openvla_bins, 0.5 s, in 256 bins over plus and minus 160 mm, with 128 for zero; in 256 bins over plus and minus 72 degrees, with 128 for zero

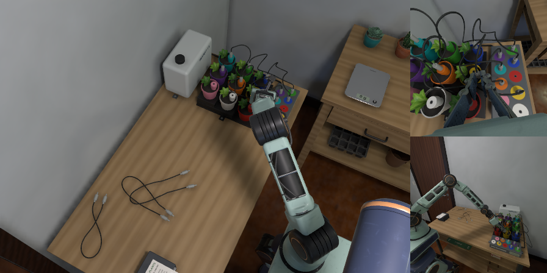R 248 -183 1697, 13 -18 98, 98 18 -10, 12. Base. Camera 1511, 0 -50 -87

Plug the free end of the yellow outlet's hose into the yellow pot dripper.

120 110 126 128 128 128 0 128 128 128
